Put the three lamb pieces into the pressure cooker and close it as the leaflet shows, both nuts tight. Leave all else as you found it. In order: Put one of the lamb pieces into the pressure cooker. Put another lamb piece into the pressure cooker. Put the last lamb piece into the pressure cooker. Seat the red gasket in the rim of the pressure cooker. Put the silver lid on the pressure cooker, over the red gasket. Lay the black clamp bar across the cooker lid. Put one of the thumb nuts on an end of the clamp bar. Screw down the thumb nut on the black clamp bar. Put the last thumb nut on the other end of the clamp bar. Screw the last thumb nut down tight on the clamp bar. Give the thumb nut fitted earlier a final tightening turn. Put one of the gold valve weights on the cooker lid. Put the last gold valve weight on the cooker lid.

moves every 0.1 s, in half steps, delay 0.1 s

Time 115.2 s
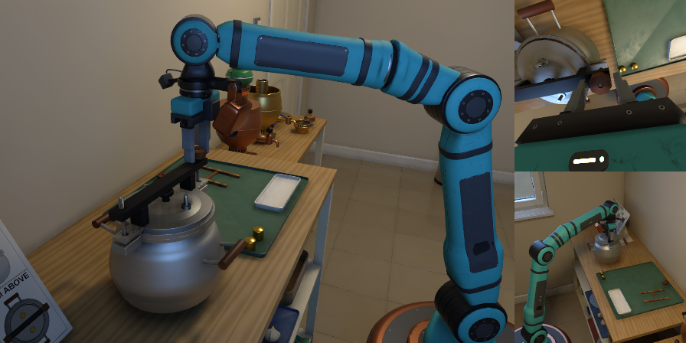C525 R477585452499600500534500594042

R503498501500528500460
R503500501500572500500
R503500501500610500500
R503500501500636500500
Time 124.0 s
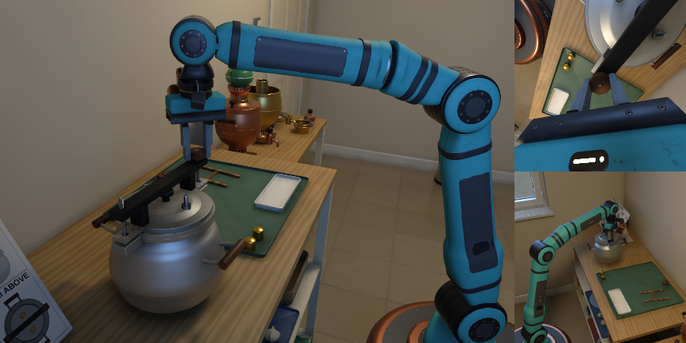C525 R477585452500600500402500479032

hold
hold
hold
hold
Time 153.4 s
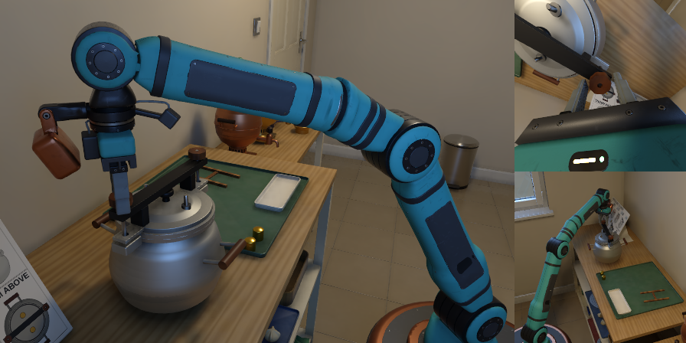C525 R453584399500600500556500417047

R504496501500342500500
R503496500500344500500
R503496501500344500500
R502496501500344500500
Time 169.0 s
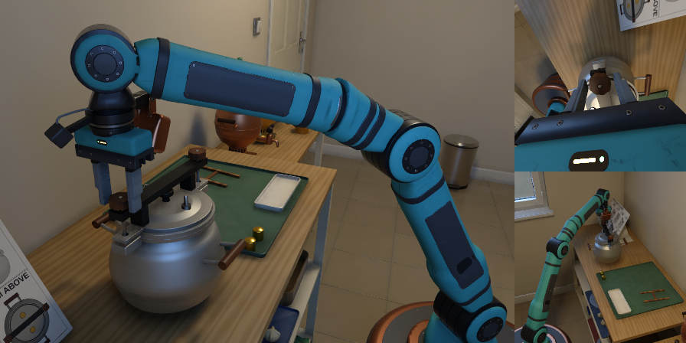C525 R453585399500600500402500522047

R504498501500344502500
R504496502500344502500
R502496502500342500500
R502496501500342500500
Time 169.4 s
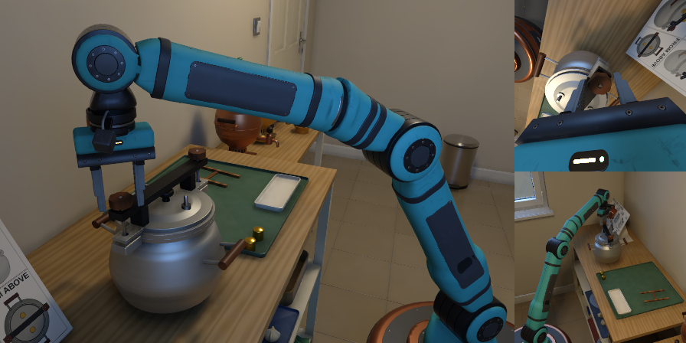C525 R453585399500600500418500443047

R502498501500342500500
R504498502500344500500
R504496502500344500500
R503496501500344500500
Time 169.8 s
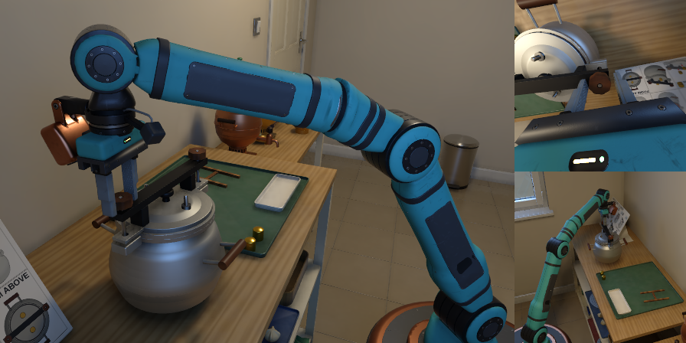C525 R453585399500600500487500401047

R502496502500342500500
R502498502498342500500
R504496501498342499500
R504496502500344500500
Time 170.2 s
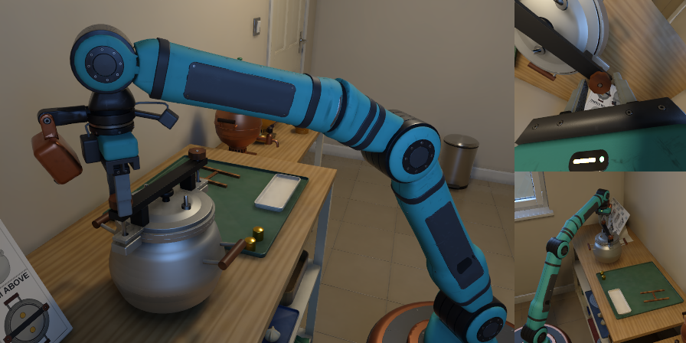C525 R453585399500600500565500424047

R504496501499344502500
R504496502500344500500
R503496501500342500500
R502498501500342500500
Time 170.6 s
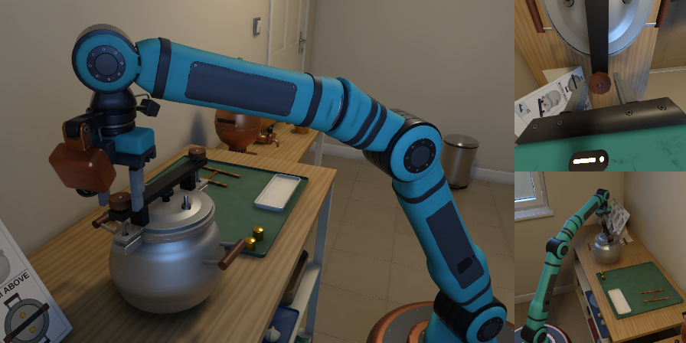C525 R453585399500600500600500496047

R502498502500342500500
R502498502500350500500
R501496503500390500500
R502496501500438500460
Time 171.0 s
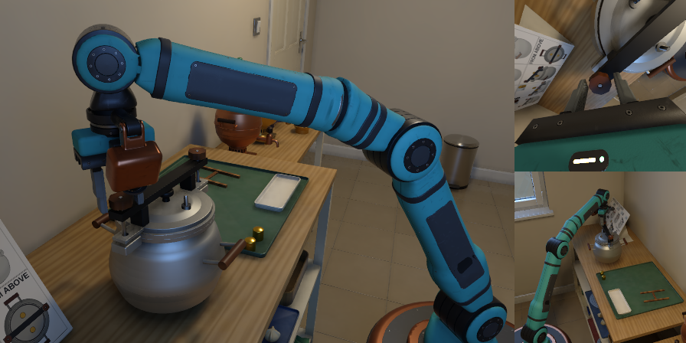C525 R453585399500600500573500569047

R503498500500488500460
R504498502500526500460
R504498502500566500500
R503496503500596500500
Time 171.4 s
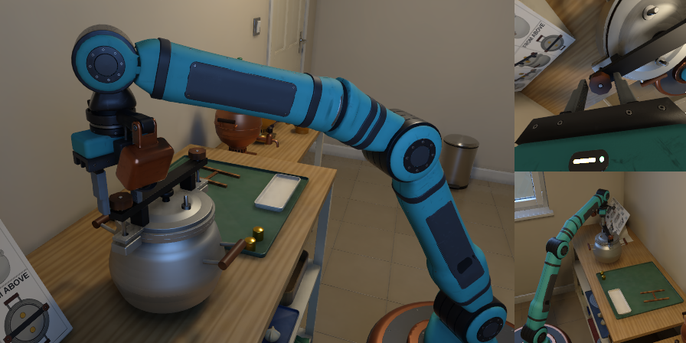C525 R453585399500600500575500567034

R501496501500618500466
R502496501500628500500
R502496501500632500500
R502496501500632500500
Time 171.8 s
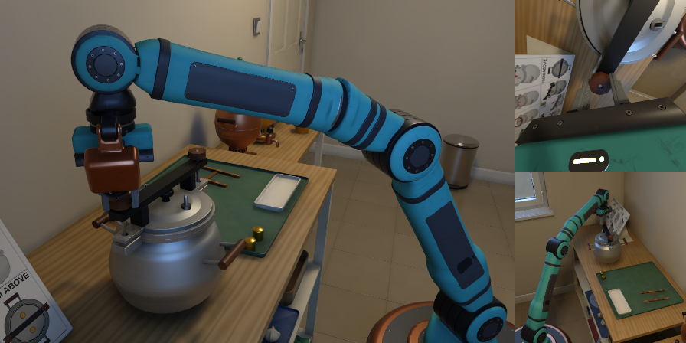C525 R453585399500600500600500509033

R502496500500634500500
R502496502500634500500
R502496501499634502500
R503496501499632503500
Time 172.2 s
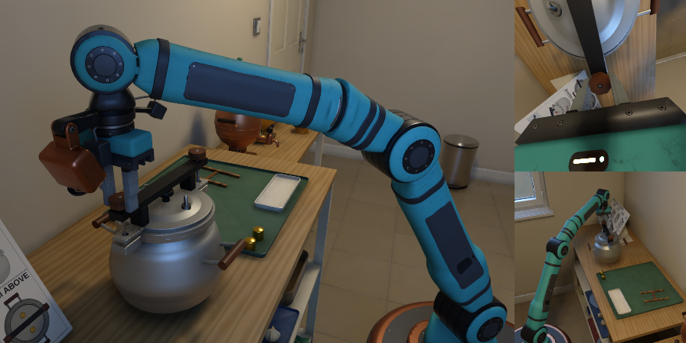C525 R453585399501600500581500442033

R503496500500632503500
R501496501500626500500
R502496501500594500500
R502496501500556500500
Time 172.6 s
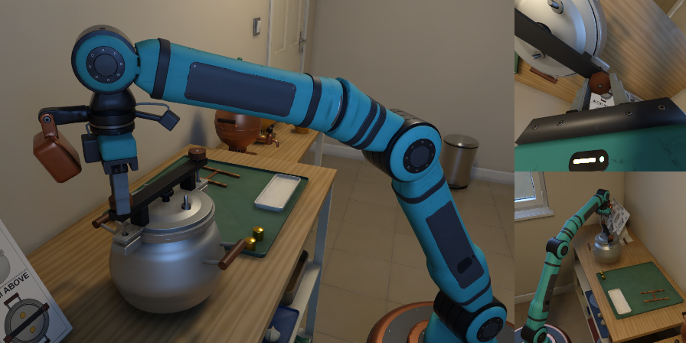C525 R453586399500600500529500404033

hold
hold
hold
hold
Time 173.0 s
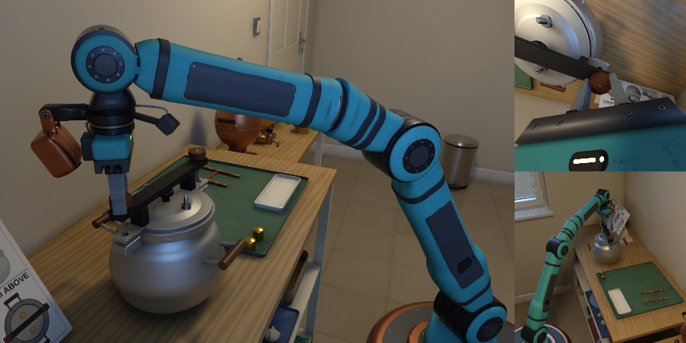C525 R453586399500600500518500402033

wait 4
R504496503500484500514
R504496503500464500500
R504496503500428500500
R504496501500394502500
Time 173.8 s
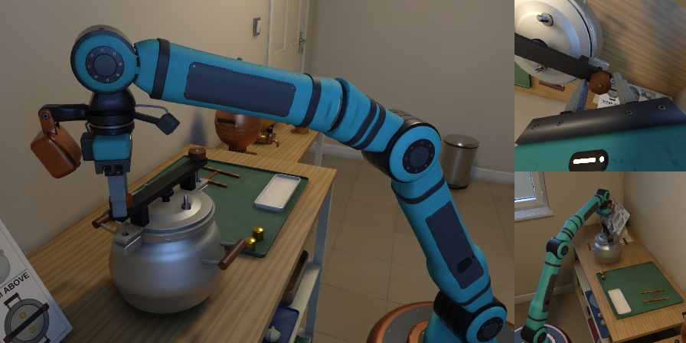C525 R453585399500600500528500404047

R504496501499370502500
R504496502500358500500
R503496502500354500500
R501498501500352500500
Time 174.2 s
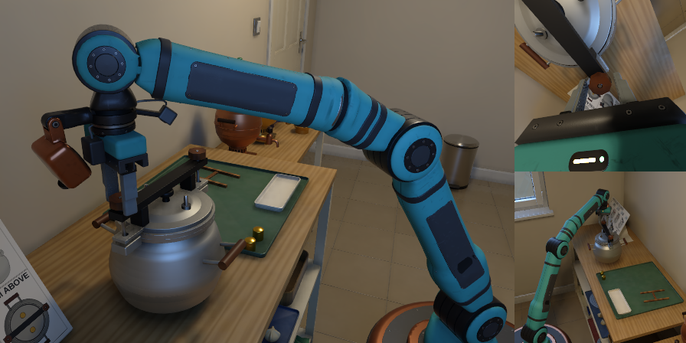C525 R453585399500600500581500441047

R503498501500352500500
R503496501500360500500
R504496501500396500500
R504496502500440500460
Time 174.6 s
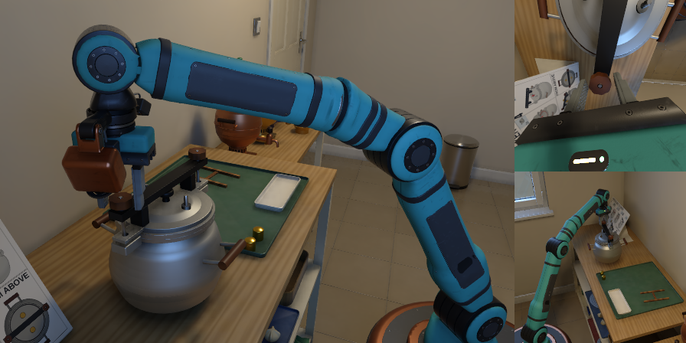C525 R453585399500600500599500514047

R503498503500490500460
R504498501500524500467
R503498503500558500500
R503498503500580500500
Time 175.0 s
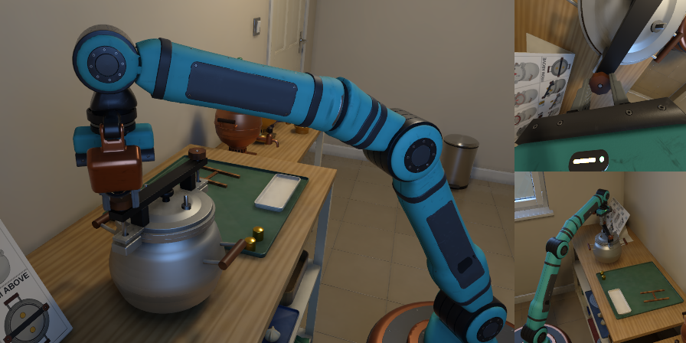C525 R453585399500600500597500524032

R504498503500596500500
R502498502500604500500
R502498502500608500500
R502498502500608500500
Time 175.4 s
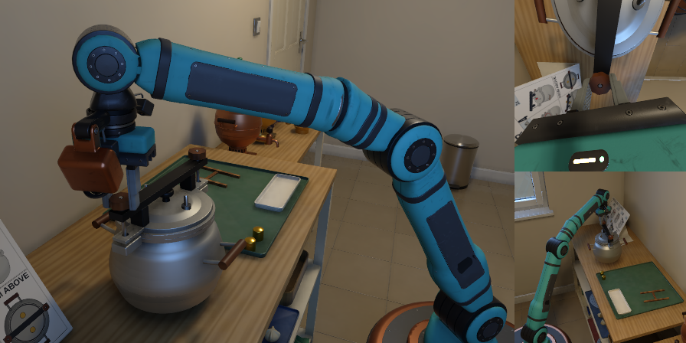C525 R453585399500600500597500476032

R503498501498608501500
R504498503498608501500
R504498502498608501500
R503498503500608500500
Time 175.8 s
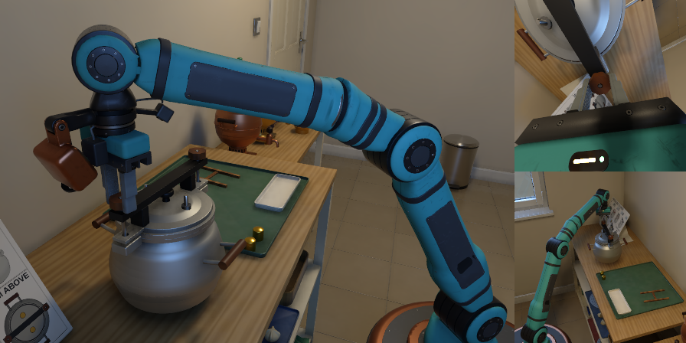C525 R453585399500600500569500428032

R503498503500608500500
R503498502500604500500
R504498502500584500500
R503498503500560500500
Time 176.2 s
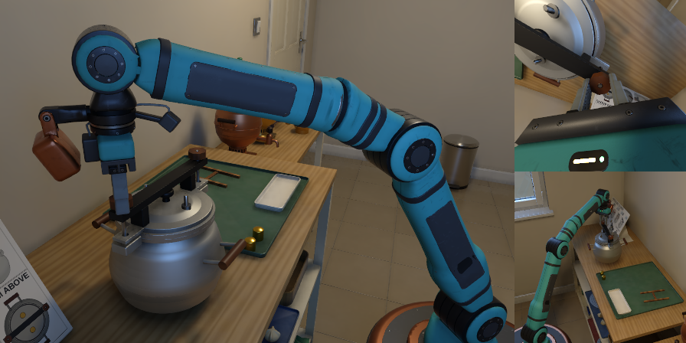C525 R453585399500600500522500402032

R504498503500536500500
hold
hold
hold
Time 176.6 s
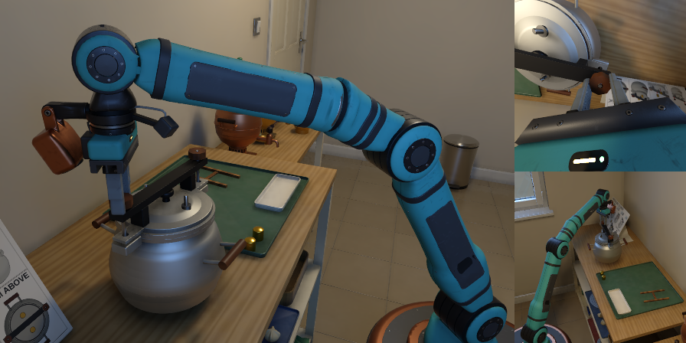C525 R453585399500600500504500400032

hold
R502498502500506500515
hold
hold
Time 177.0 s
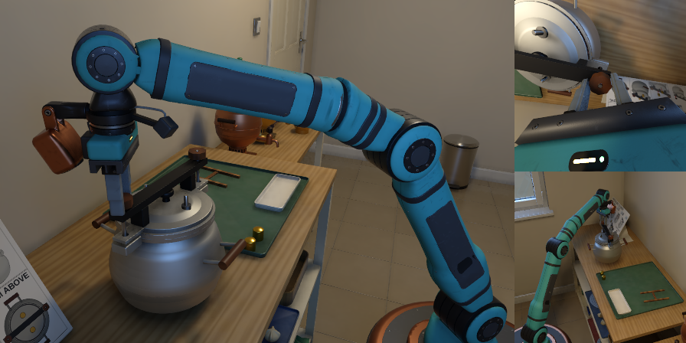C525 R453586399500600500502500400047

hold
R504492500
R504476502
R504458504
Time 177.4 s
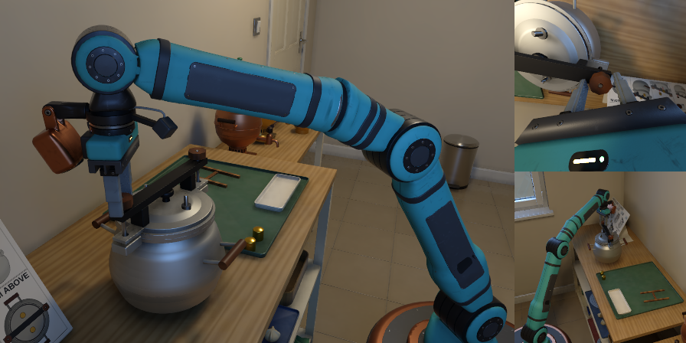C525 R453585399500600500501500400047

R508440512500498500500
R514432526500494500500
R527434552500482500500
R539440577500472500500
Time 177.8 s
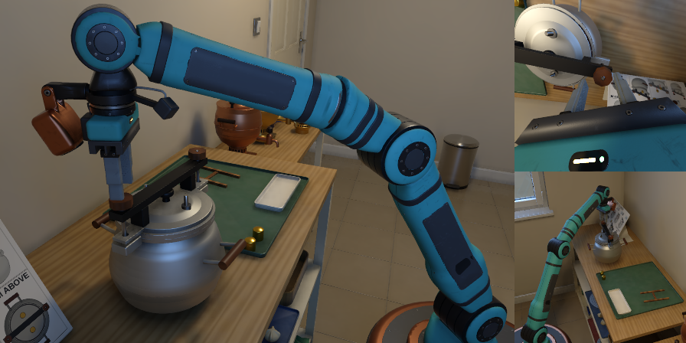C525 R454576402500600500504500400047

R548450598500462500500
R554460609500456500500
R554474612500452500500
R553482614500450500500
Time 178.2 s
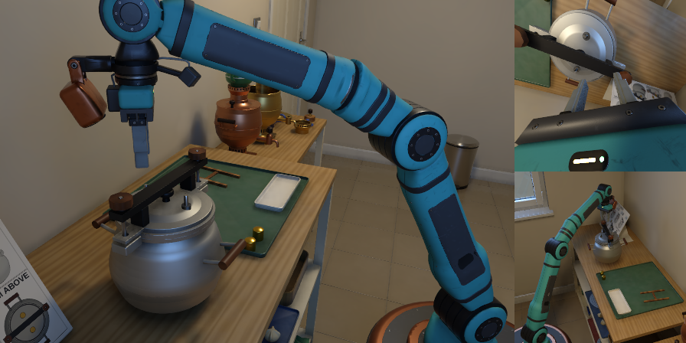C525 R461570417500600500525500403047

R555490616500450500500
R556496616500450500500
R556504616500450500500
R555512614500452500500
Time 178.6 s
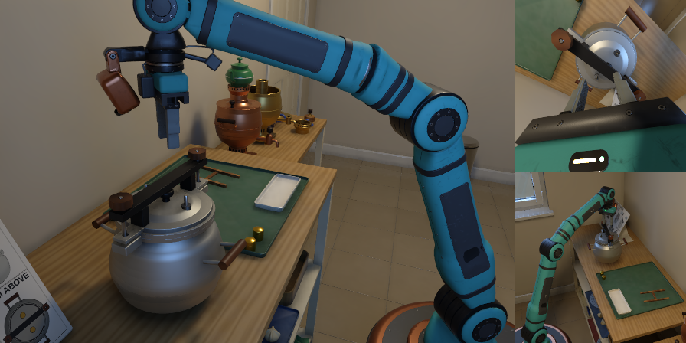C525 R469569435500600500550500413047

R550524605500460500500
R544534592500468500500
R532538567502480501500
R521538541
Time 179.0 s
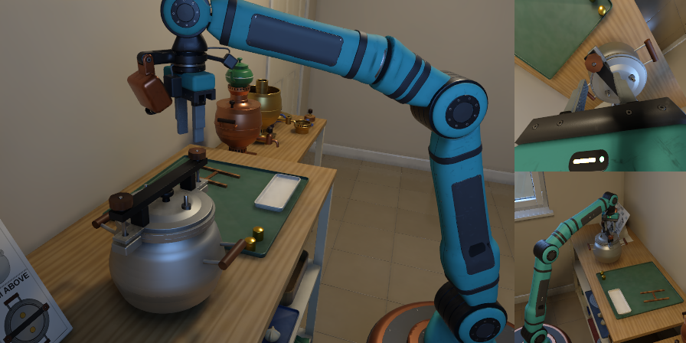C525 R476574450500600500566499425047

R511526521
R506514508500498500500
R504504504
hold
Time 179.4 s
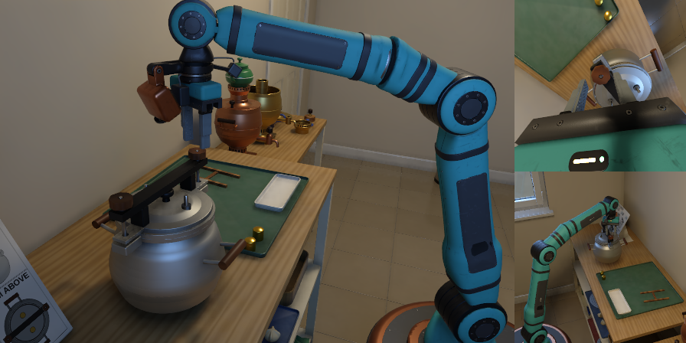C525 R477578452500600500567500426047

hold
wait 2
R504510501500502500500
R504522501500504500500
R504532501
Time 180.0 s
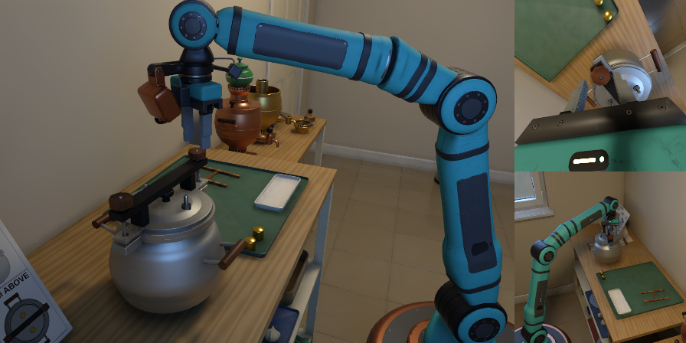C525 R477579452500600500567500426047

R504532501
R503528500
R503522500
R503516500
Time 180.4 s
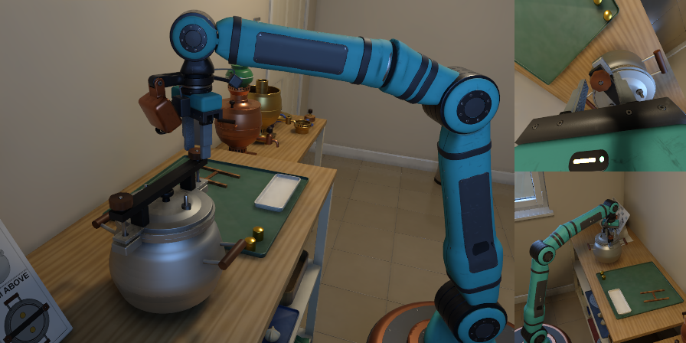C525 R477584452500600500566500425047

hold
hold
R503498503
R503498503499500502460
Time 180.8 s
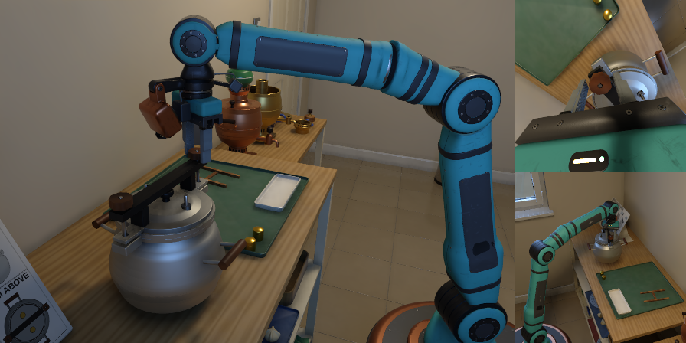C525 R478585452500600500566500425047

R503496503499500502460
R502496501500500500465
hold
hold
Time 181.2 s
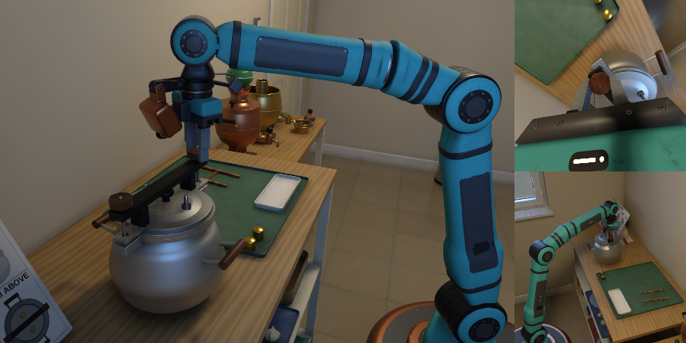C525 R478585452500600500566500425032

hold
hold
hold
R502496501500520500500
R502496501500540500500
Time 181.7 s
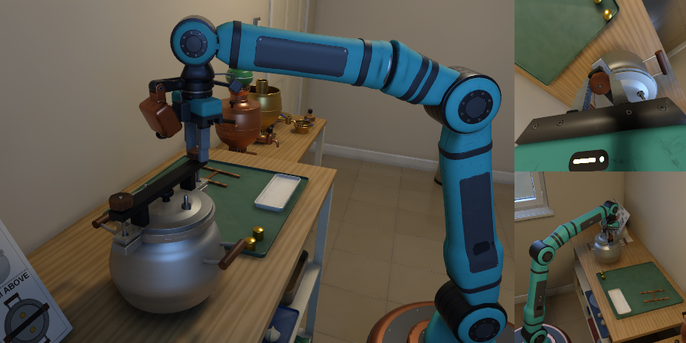C525 R478585452500600500566500425032

R502496501500558500500
R502496501500566500500
R502496501500570500500
R502496501500570500500
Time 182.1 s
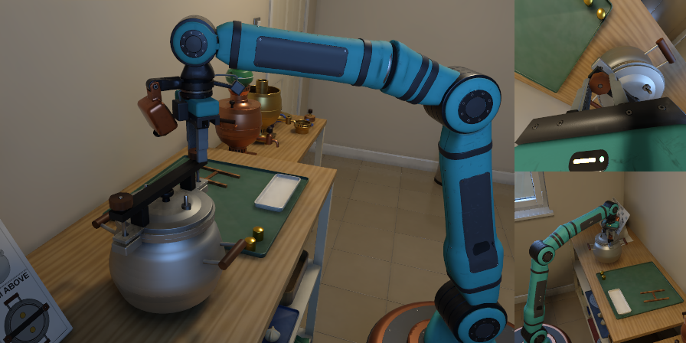C525 R478585452500600500544500410032

R502496501500570500500
R501496503500570500500
R501496502500572500500
R502496502500570500500
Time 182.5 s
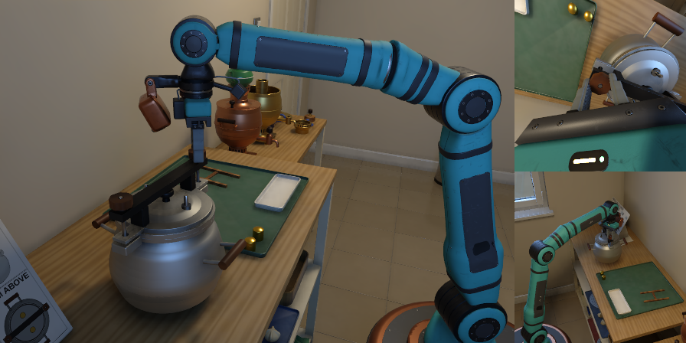C525 R478585452500600500511500401032

R502496502500560500500
R502496502500546500500
R502496502500530500500
hold
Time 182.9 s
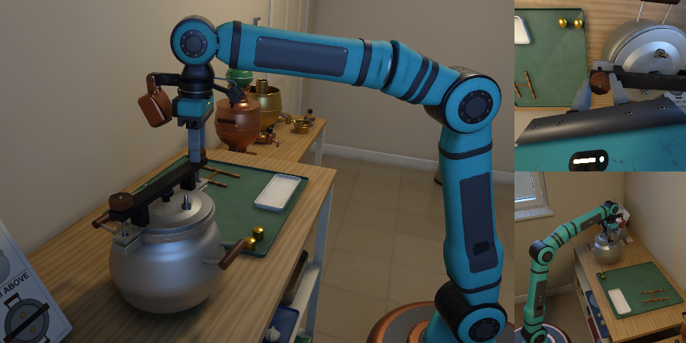C525 R478585452500600500483500401032

R502496502500512500500
hold
hold
hold
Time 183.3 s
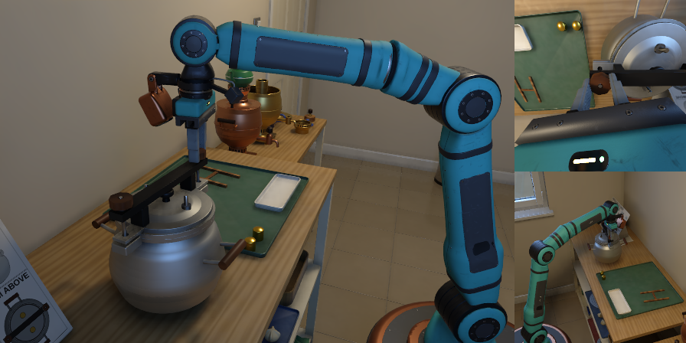C525 R478585452500600500479500402032

R503496503500506500515
hold
hold
R502498502
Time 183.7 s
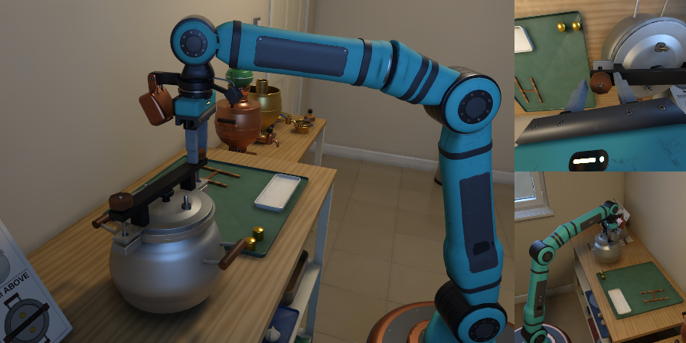C525 R478585452500600500477500403047

R502494500
R502478501
R504458501500500502500
R512448505
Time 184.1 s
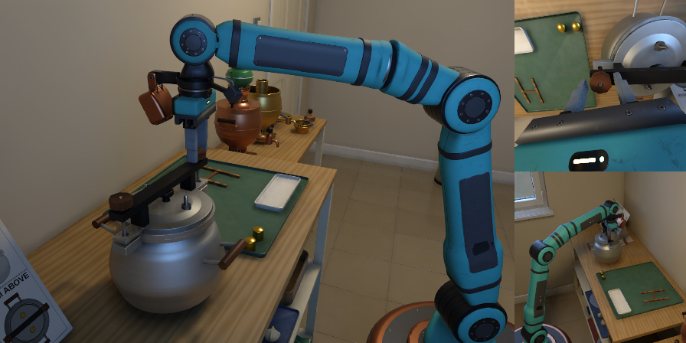C525 R477583452500600500476500403047

R523448509501500504500
R543472516502498508500
R564496526501498514500
R582528534504498524500
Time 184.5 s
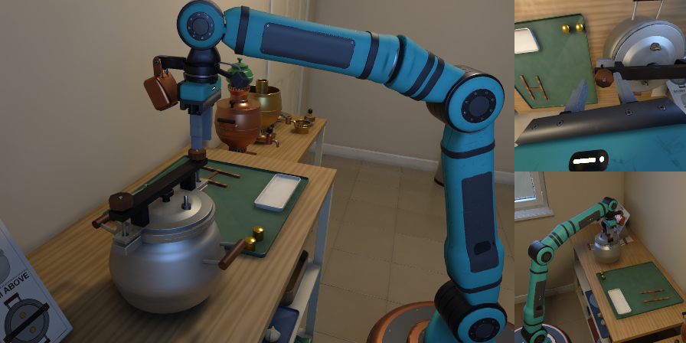C525 R482578454497600501477500403047

R596552541506496535497
R598572543508496543500
R596582544509496547500
R591590543508496547500
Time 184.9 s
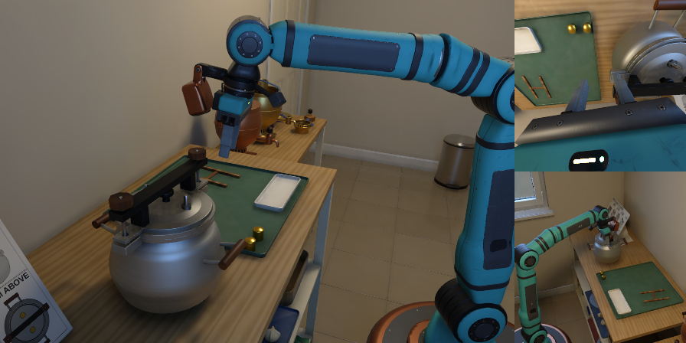C525 R496587460477597504479499402044

R587596543511496549500
R580602542510496549500
R575606540510496549500
R567612538510496549500
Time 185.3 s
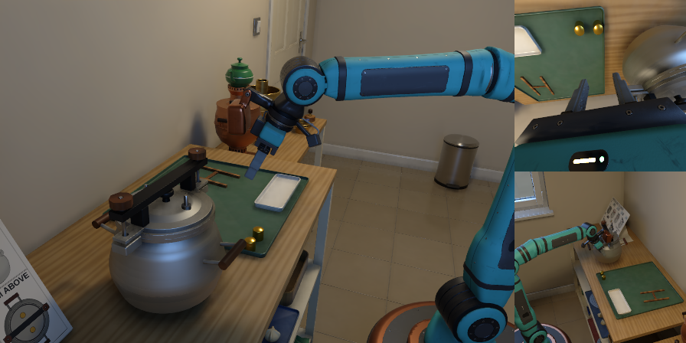C525 R508603466453588508481499402044

R555616534511496547500
R540614529509496539500
R525606524507496529500
R509586517503498520500
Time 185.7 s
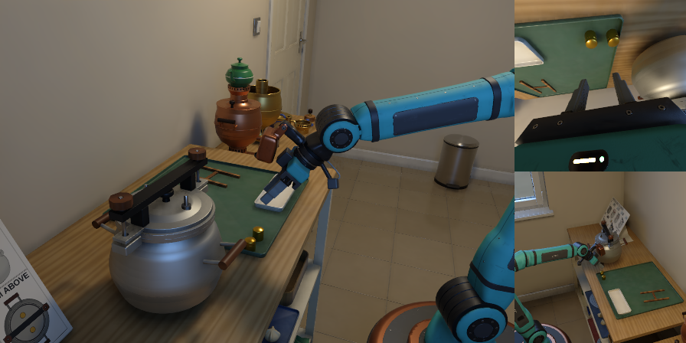C525 R515621471435575511484500401044

R498566511
R497538505
hold
hold
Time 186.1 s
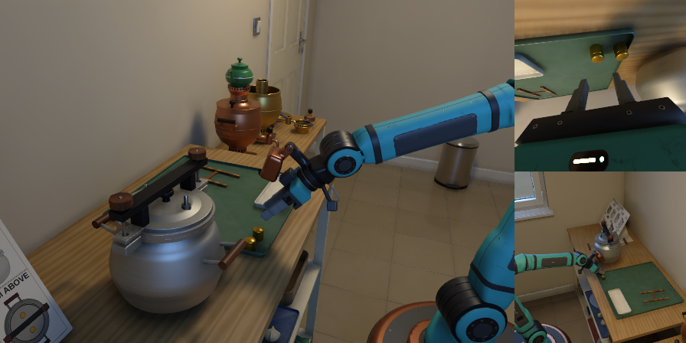C525 R515629473431572511484500401044

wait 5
R500498500
R500500498
hold
hold
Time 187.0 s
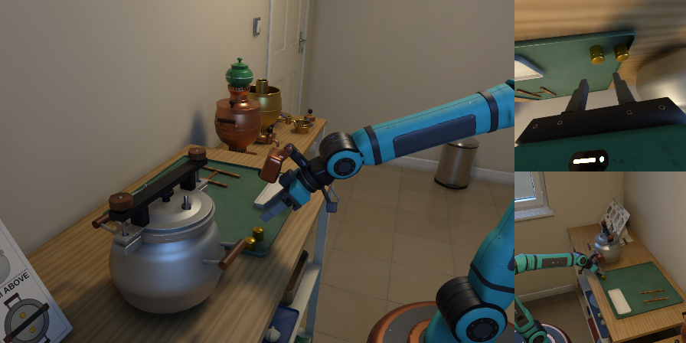C525 R515630472432572511484500401044

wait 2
R496512501
R490526502
R482546503
R478554504
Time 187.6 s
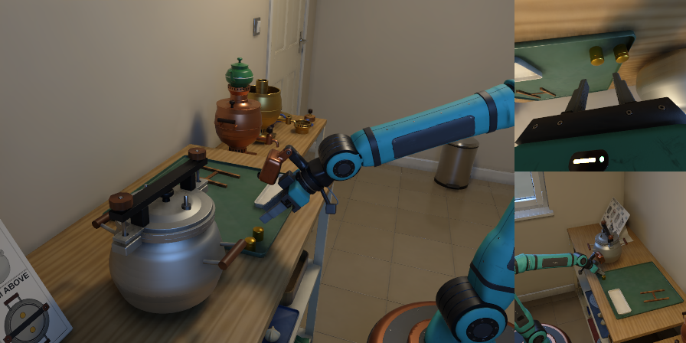C525 R514632472432572511484499401044

R480552503
R482546503
R488534502
R492526501
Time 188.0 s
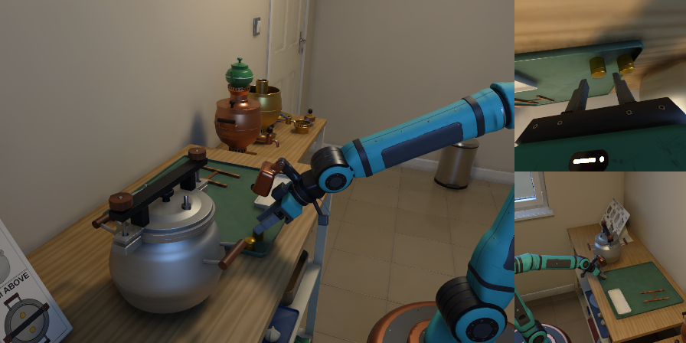C525 R510640473432572511484499401044

R494516501
hold
hold
hold
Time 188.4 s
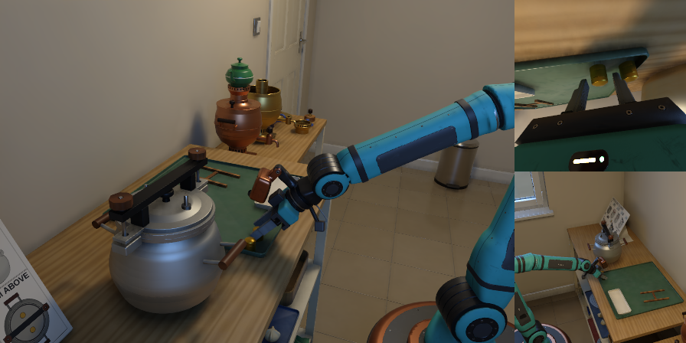C525 R509643473432572511484500401044

R502498500500500500460
R502498500500500500460
R502498500500500500464
hold
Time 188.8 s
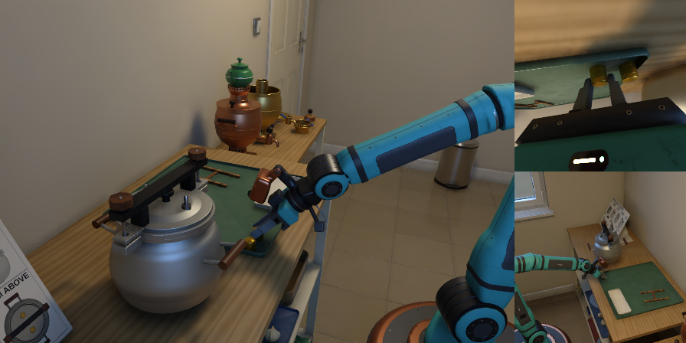C525 R509643473432572511484500401027

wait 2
R502476500
R502452500
R500416498
R500390498
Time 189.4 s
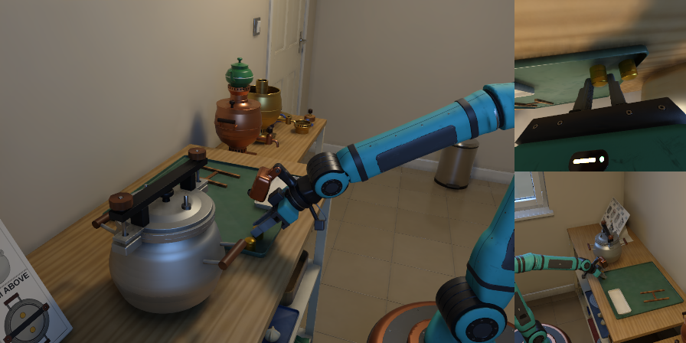C525 R509640473432572511484500401027

R497370494
R495358493500502502500
R488352490
R484350487500504502500
